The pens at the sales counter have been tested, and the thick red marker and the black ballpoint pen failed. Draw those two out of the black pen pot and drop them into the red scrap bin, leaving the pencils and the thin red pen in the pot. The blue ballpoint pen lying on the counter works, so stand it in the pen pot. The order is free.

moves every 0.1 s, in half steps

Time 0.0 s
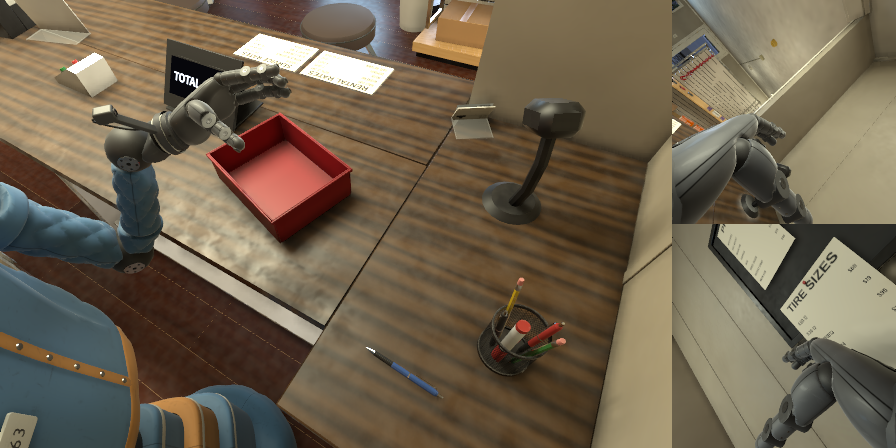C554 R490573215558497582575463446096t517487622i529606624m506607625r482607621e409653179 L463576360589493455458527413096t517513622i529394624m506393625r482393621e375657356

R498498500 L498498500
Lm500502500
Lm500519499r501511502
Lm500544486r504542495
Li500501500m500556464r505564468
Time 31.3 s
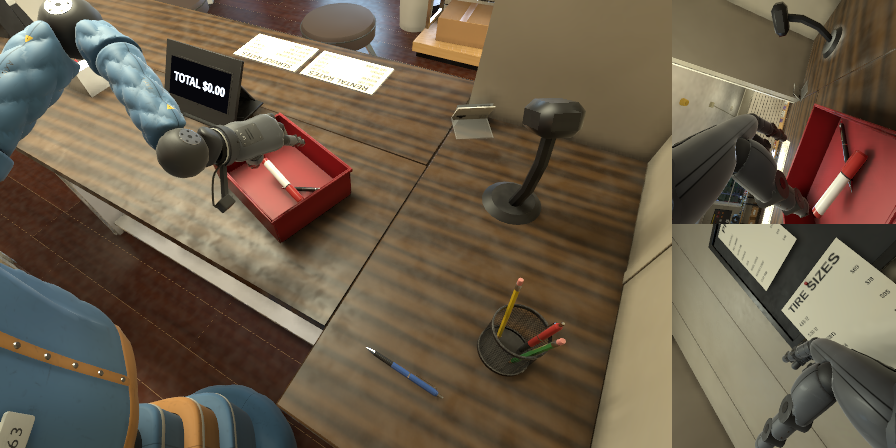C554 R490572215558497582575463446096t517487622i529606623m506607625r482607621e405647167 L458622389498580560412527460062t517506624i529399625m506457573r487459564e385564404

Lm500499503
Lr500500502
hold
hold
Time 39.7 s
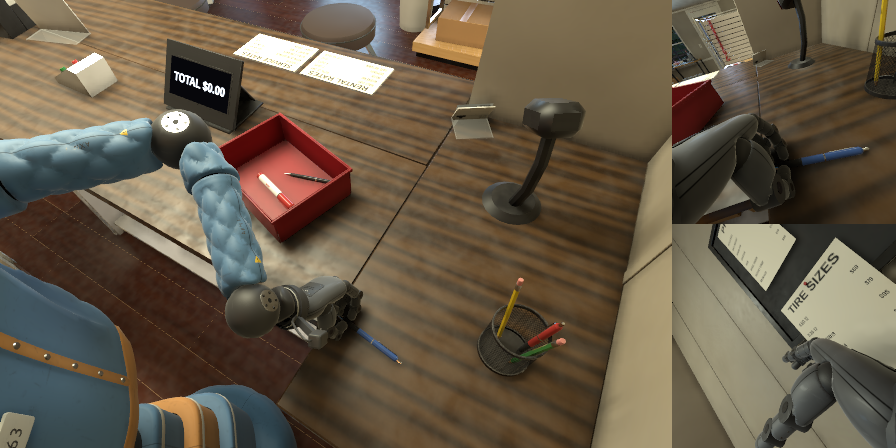C554 R490572215558497582575463446096t517487622i529606623m506607625r482607621e405647167 L491657313531593481456496410000t518466607i525444609m506456575r487460566e427592365

Lt500496500i500505500
Lt500496500i500505500
Lt500499499i500501499
Lt501497498i500503497m500500498r500500499
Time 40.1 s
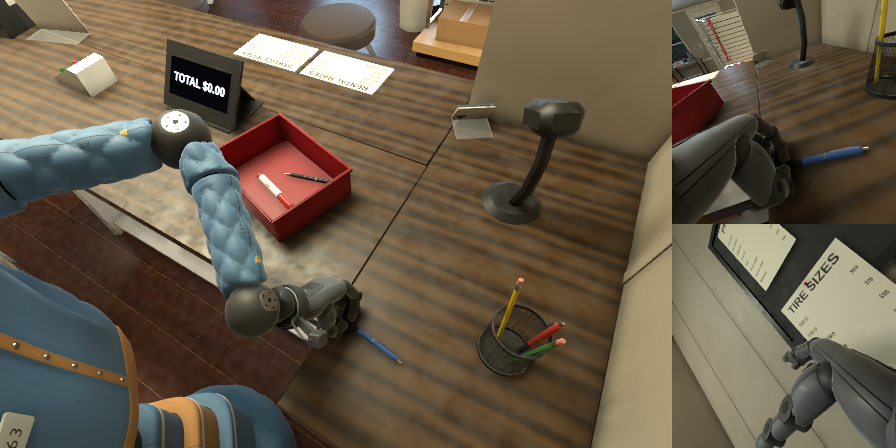C554 R490572215558497582575463446096t517487622i529606623m506607625r482607621e405647167 L491657313531593481456496410000t517465608i525446610m506456575r487460566e427592365

Lt501494496i500506495m500500497r500500497
Lt501493496
Lt501492497i499508496m500500497r500500497
Lm500500497r500500497
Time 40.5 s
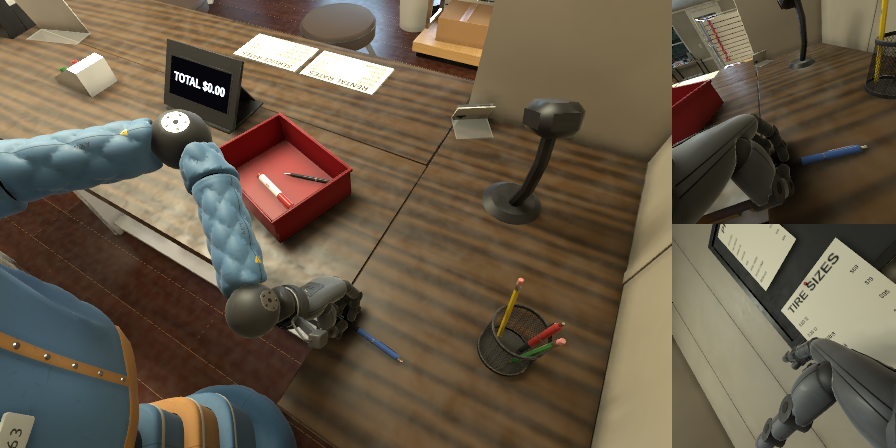C554 R490572215558497582575463446096t517487622i529606623m506607625r482607621e405647167 L491657313531593481456496410000t518465607i525446609m506456572r487460563e427592365

Lm500500497
Lm500500497r500500497
L498490502
L498476502t501492496i499508495m500500497r500500497
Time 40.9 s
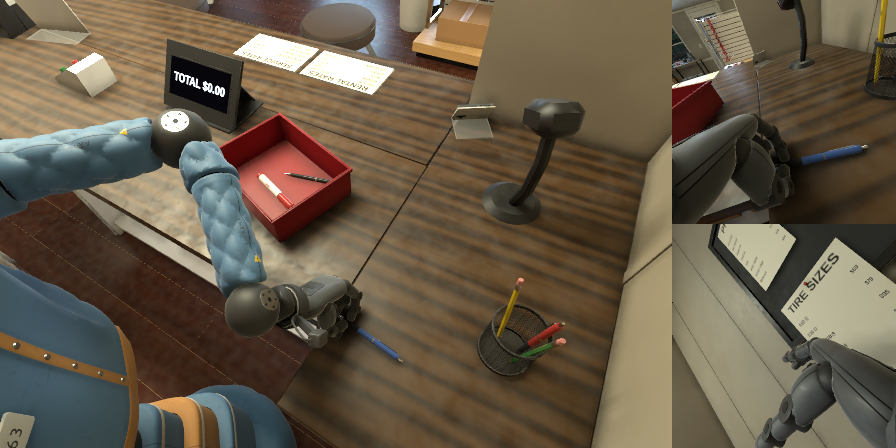C554 R490572215558497582575463446096t517487622i529606623m506607625r482607621e405647167 L491656313531593481456496410000t517465608i525446610m506456568r487460560e427592365

L498462500502502500500
L500452500506504500500e506468496
L504450498512508497500m500500497r500499499e507464491
L508454493518514497500e509466485
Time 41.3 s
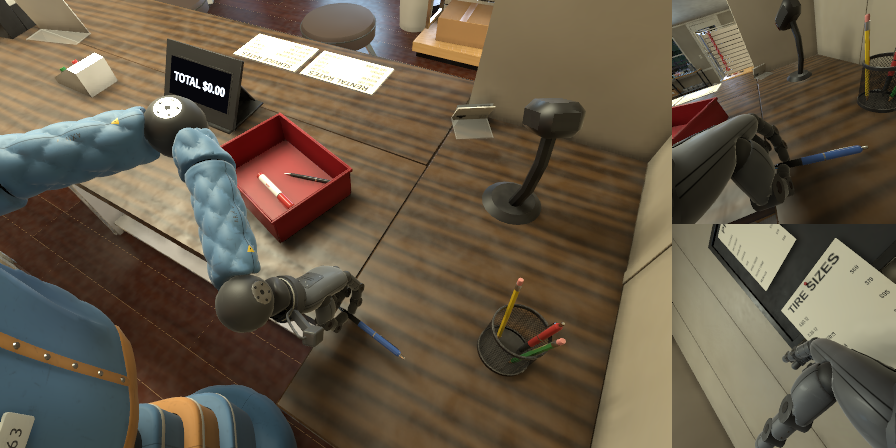C554 R490572215558497582575463446096t517487622i529606623m506607625r482607621e405647167 L491647313531594486452502413000t517465608i525446610m506456565r487459558e428586365

L511456491524518498500
L513454491530520496500m500499499r500499499
L511450491532522496500
L511448491530522496500
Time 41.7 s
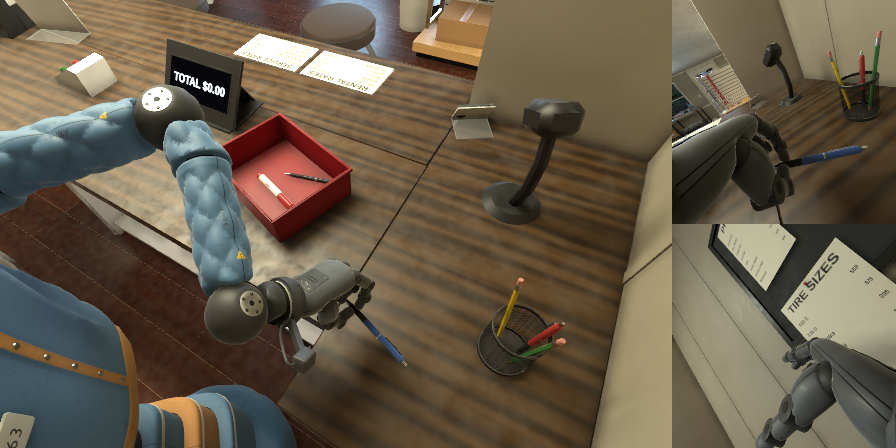C554 R490572215558497582575463445096t517487622i529606623m506607625r482607621e405647167 L495637311532595502439522424000t517465608i525446610m506455563r487458557e430578360

L513450491530522496500
L511452491530522496500e506456475
L511450491530522494500
L511450491530522494500
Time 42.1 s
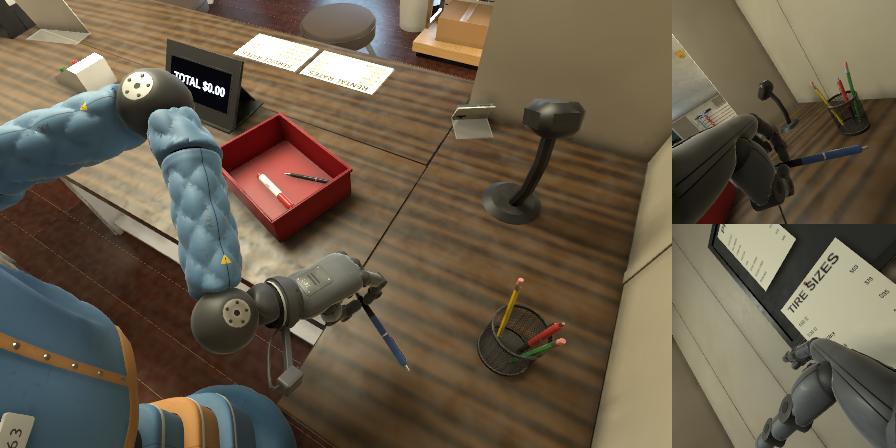C554 R490572215558497582575463445096t517487622i529606623m506607625r482607621e405647167 L498626310537591517429540443000t517465608i525446610m506455563r487458557e431569355

L511452491532520496500
L511450491532522496500
L512450493530522496500
L512452493530522496500
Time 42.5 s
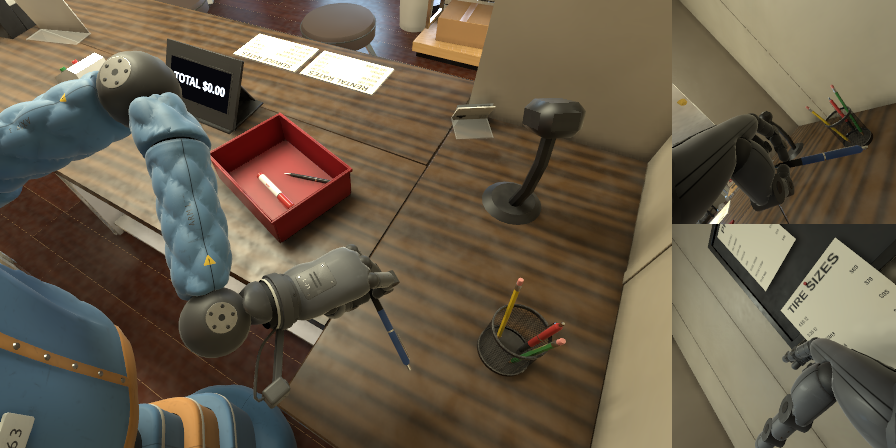C554 R490572215558497582575463445096t517487622i529606623m506607625r482607621e405647167 L502615308544584532422553466000t517465608i525446610m506455563r487458557e431561352

L511452491530522496500e493462485
L511454491530522496500e491460487
L513456491530522496500
L513460489530522494500e496488498
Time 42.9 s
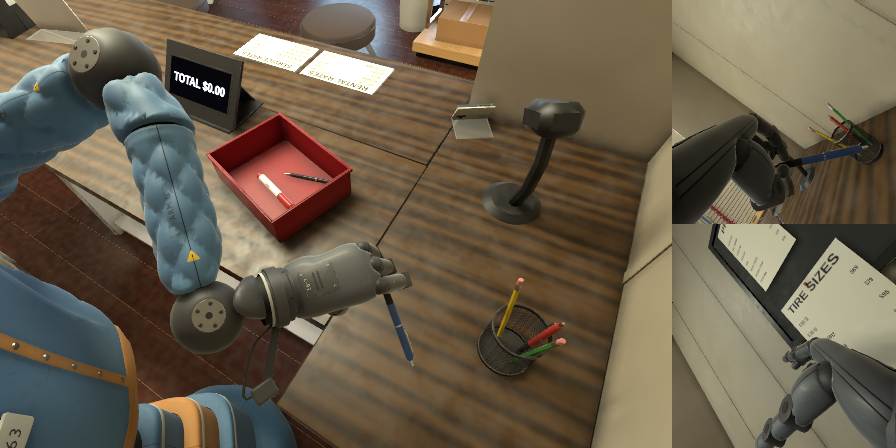C554 R490572215558497582575463446096t517487622i529606623m506607625r482607621e405647167 L505607306551575541420560490000t517465608i525446610m506455563r487458557e429553349

L515468489530522494500e500502502
L519474487530522496500e504512502
L521478482530522496500e504512502
L523484480530522496500e506510494
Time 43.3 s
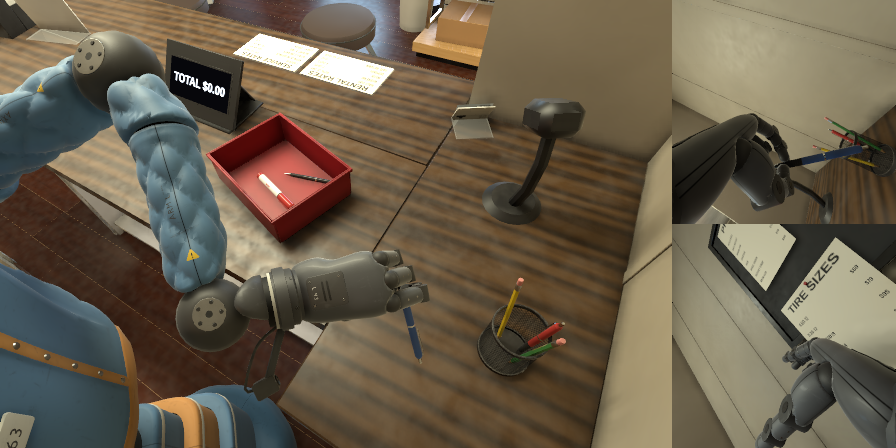C554 R490572215558497582575463446096t517487622i529606623m506607625r482607621e405647167 L511600302562561549424561521000t517465608i525446610m506455563r487458557e429554350

L524488478532522496500e506514496
L522490478532522494500e506516498
L524492478530522494500e508524499
L525492480530522496500e506520502
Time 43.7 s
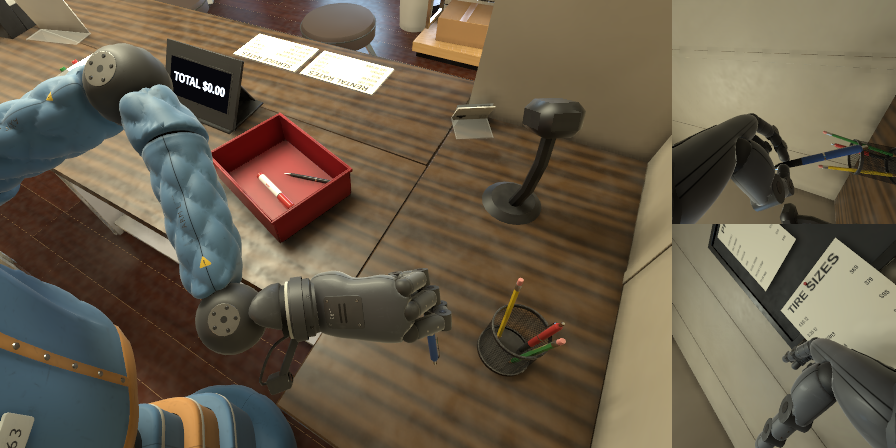C554 R490572215558497582575463445096t517487622i529606623m506607625r482607621e405647167 L517598297572547551431555547000t517465608i525446610m506455563r487458557e430557349

L525492480530522496500e506522502
L524490478530522496500e504518502
L525492480530522496500e504512498
L525490480530522494500e504512498
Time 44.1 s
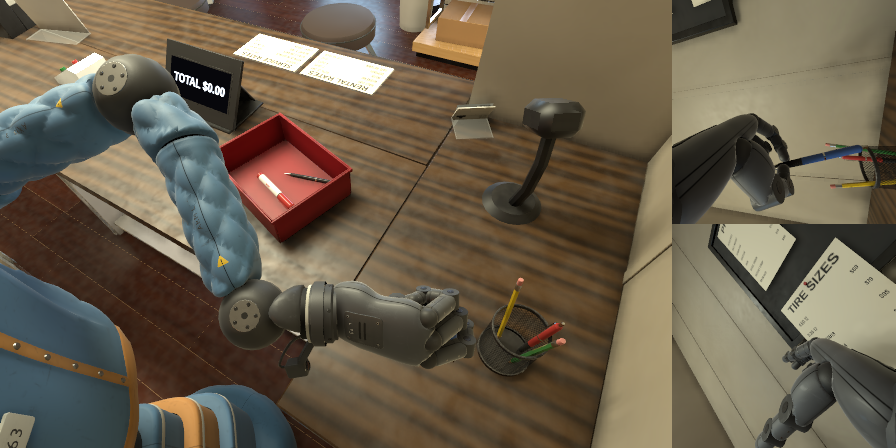C554 R490572215558497582575463445096t517487622i529606623m506607625r482607621e405647167 L524596292582533547443543570000t517465608i525446610m506455563r487458557e431561349

L523492480530522496500e504506494
L525492480530522496500e502506496
L529490484530522496500e502512500
L533498489530522496500e504516498
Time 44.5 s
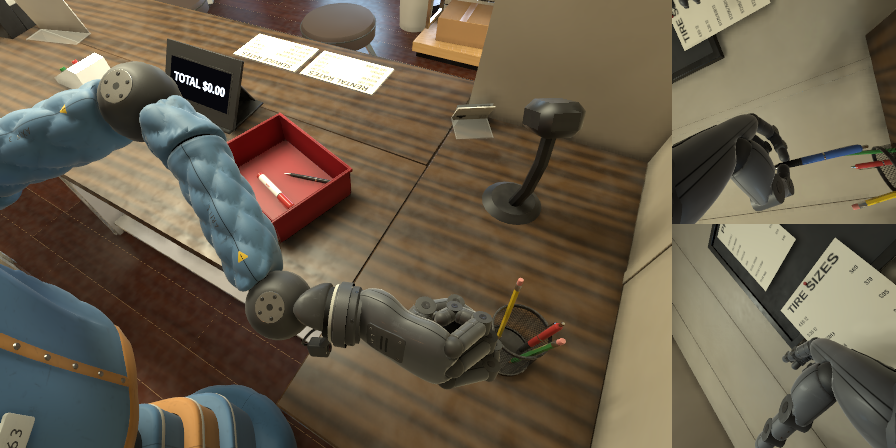C554 R490572215558497582575463445096t517487622i529606623m506607625r482607621e405647167 L531595287590520539457526586000t517465608i525446610m506455563r487458557e432562348

L540500499528522496500
L545504509524520496500
L543506515520516496500
L535508515518512497500
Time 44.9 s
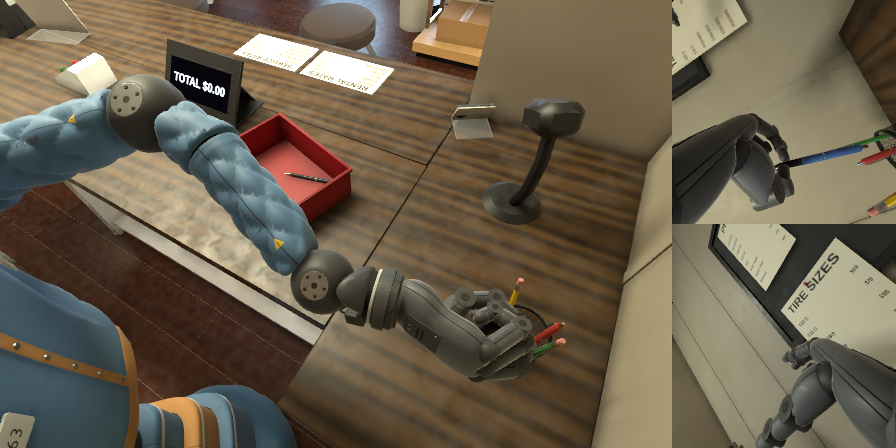C554 R490572215558497582575463445096t517487622i529606623m506607625r482607621e405647167 L541596289595511530469511595000t517465608i525446610m506455563r487458557e433566347

L523502510512508497500
L506500506504504500500
L498496502
hold
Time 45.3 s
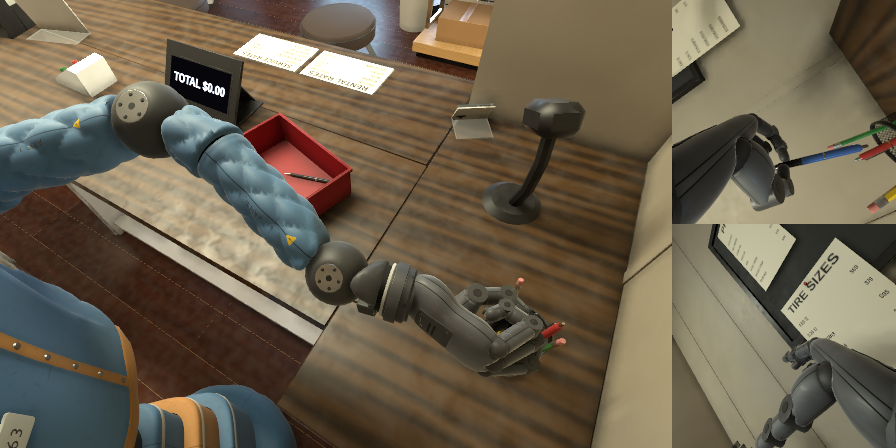C554 R490572215558497582575463446096t517487622i529606623m506607625r482607621e405647167 L544597289596510527472507596000t517465608i525446610m506455563r487458557e433568346

hold
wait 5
L494496502t501493497i499509494r500499500
hold
L496496504
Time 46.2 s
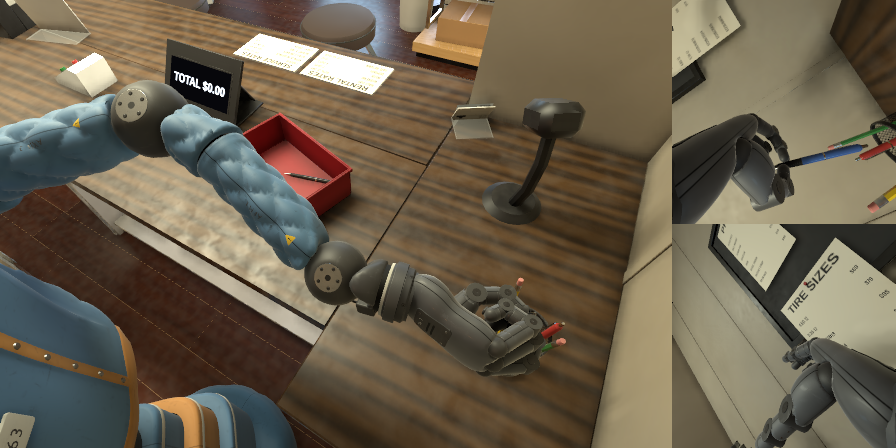C554 R490572215558497582575463446096t517487622i529606623m506607625r482607621e405647167 L544597289596510527472508596000t517465608i525446609m506455563r486457557e433568346

hold
L496496502
L498498502
L506508506502500498500
L515522509504502496500
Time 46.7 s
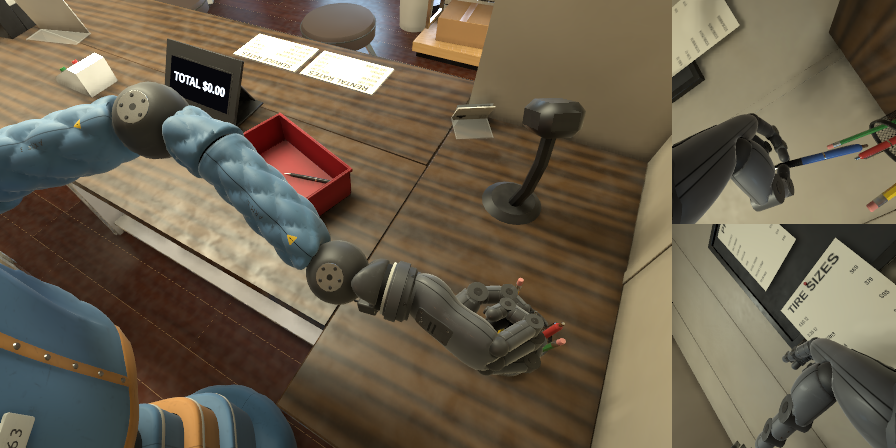C554 R490572215558497582575463446096t517487622i529606623m506607625r482607621e405647167 L544598290596509527472507596000t517465608i525446609m506455563r486457557e434569346

L517536511504502496500
L513544509e509548485
L507548508502500498500
L502550506
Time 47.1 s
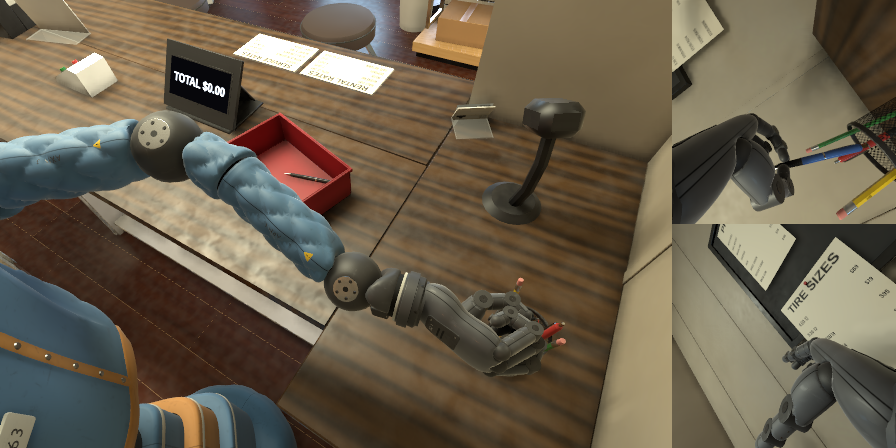C554 R490572215558497582575463445096t517487622i529606623m506607625r482607621e405647167 L548607291596507527473506596000t517465608i525446609m506455563r486457557e435579344

L500550506
L498550506
L498548506
L500544504
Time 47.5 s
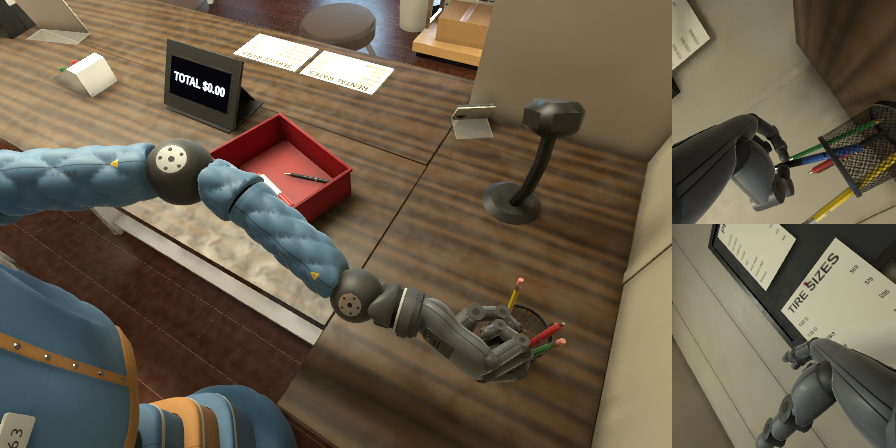C554 R490572215558497582575463446096t517487622i529606623m506607625r482607621e405647167 L549619292596507527473506596000t517465608i525446609m506455563r486457557e435589343

L498536504e499530482
L498528502
L498518504
L496514502
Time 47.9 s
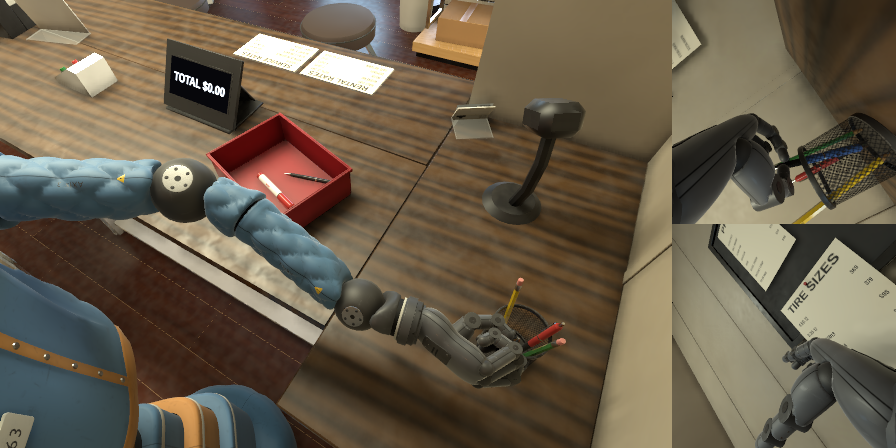C554 R490572215558497582575463445096t517487622i529606623m506607625r482607621e405647167 L550627293596506527473505596000t517465608i525446609m506455563r486457557e434595340

L496504502
hold
hold
hold
Lt501496498i500504497
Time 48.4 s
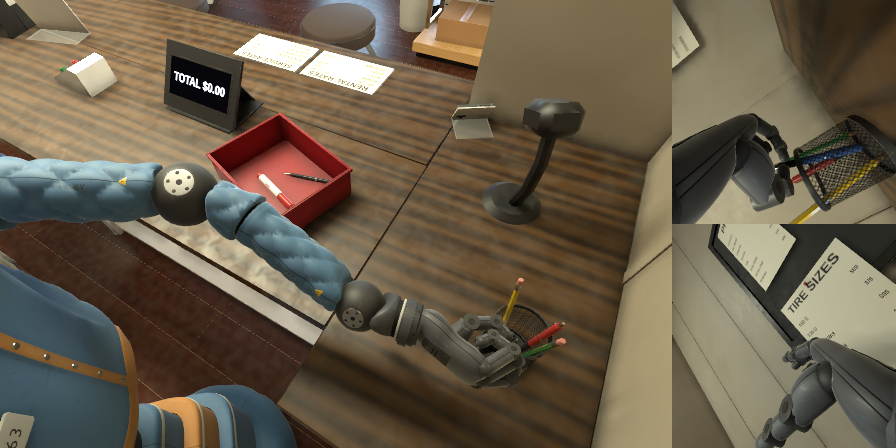C554 R490572215558497582575463446096t517487622i529606623m506607625r482607621e405647167 L550628293596507527473506596000t517465608i525446609m506455563r486457557e434596340

Lt499500500i500501500
Lt500501500i500499500
Lt500502500i500498500
Lt500503500i500497500
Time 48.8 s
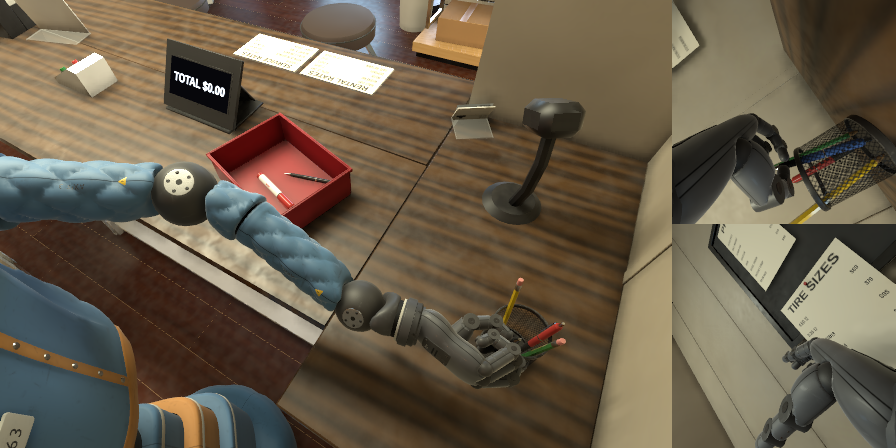C554 R490572215558497582575463446096t517487622i529606623m506607625r482607621e405647167 L550628293596507527473506596000t517466608i525446609m506455563r486457557e434596340

Lt500505500i500493500m500501503r500501502
Lt500509500i501488499m500500506r500502506
Lt500510500i501487500m500500506r500503507
Lt500506500i501491500m500500506r500502506
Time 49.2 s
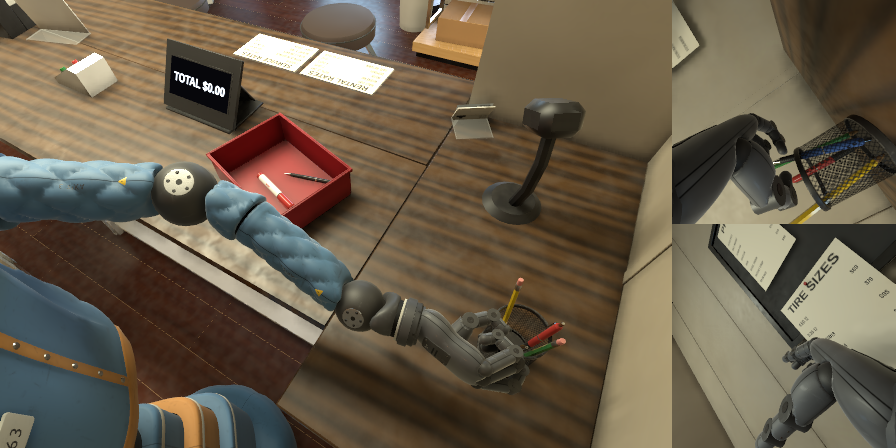C554 R490572215558497582575463446096t517487622i529606623m506607625r482607621e405647167 L550628293596506527473506596016t517476608i526433609m506455569r487460563e434596340

Lm500500505r500501504
Lm500501505r500500503
hold
L488494499
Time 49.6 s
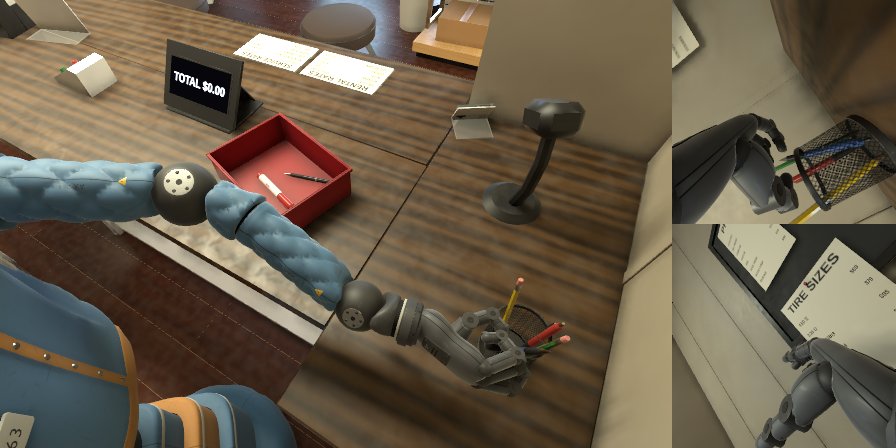C554 R490572215558497582575463446096t517487622i529606623m506607625r482607621e405647167 L550628293596507527473506596017t517477608i526430609m506456574r487460566e434596340

L478490496
L467482494
L462474495
L460458495
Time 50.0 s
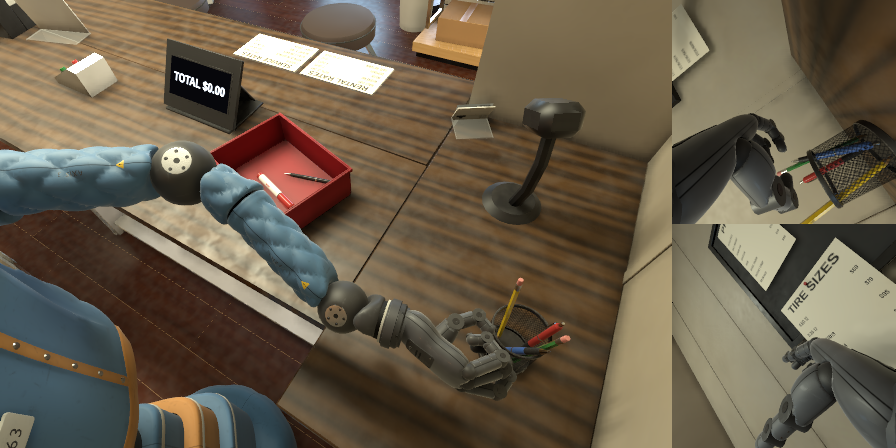C554 R490572215558497582575463446096t517487622i529606623m506607625r482607621e405647167 L543624291596507527473506596017t517477608i526430609m506456575r487460566e434591346

L462440501
L464426507
L464418507
L466420507
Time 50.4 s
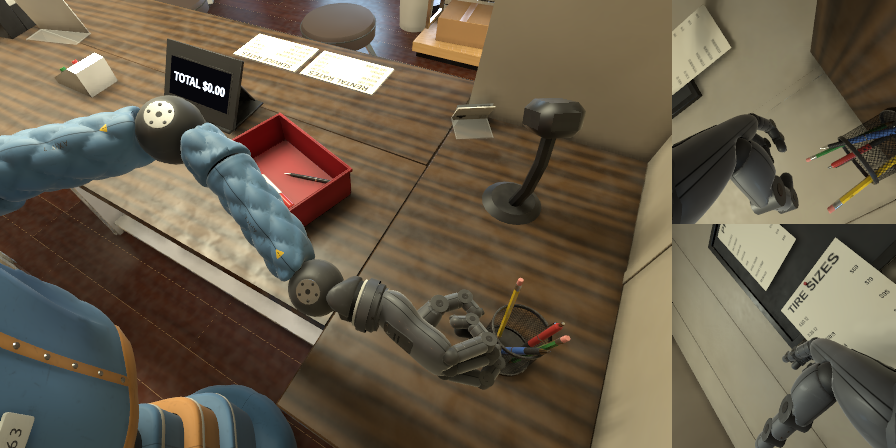C554 R490572215558497582575463446096t517487622i529606623m506607625r482607621e405647167 L535608292596506527473506596017t517477608i526430609m506456575r487460566e432579354

L470428506e490436521
L474438506
L478450506
L484466503
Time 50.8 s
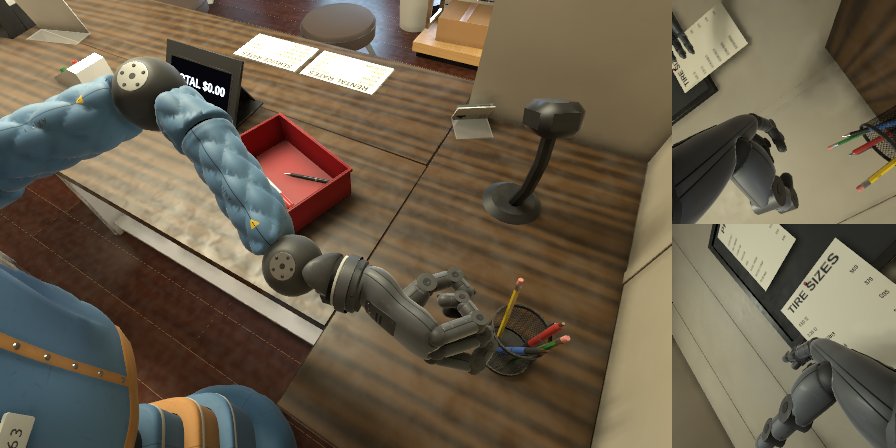C554 R490572215558497582575463446096t517487622i529606623m506607625r482607621e405647167 L531596293596506527473505596017t517477608i526430609m506456575r487460566e430567358

L492482503
hold
hold
hold
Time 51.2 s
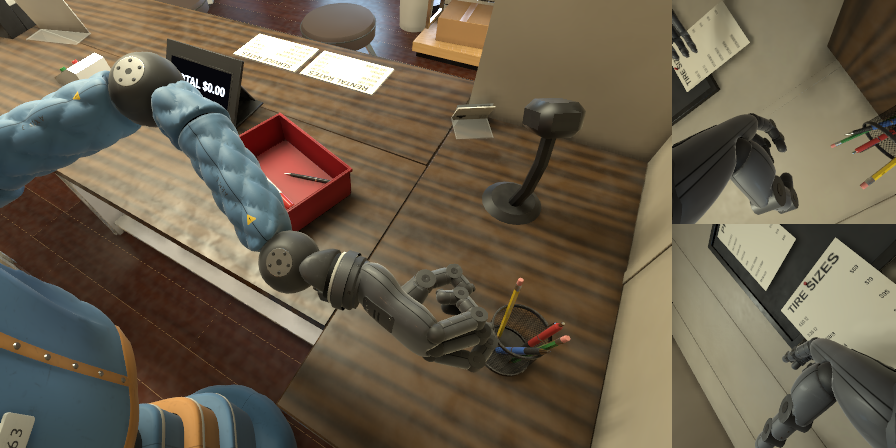C554 R490572215558497582575463446096t517487622i529606623m506607625r482607621e405647167 L530595293596507527473506596017t517477608i526430609m506456575r487460566e429565359

hold
hold
hold
hold
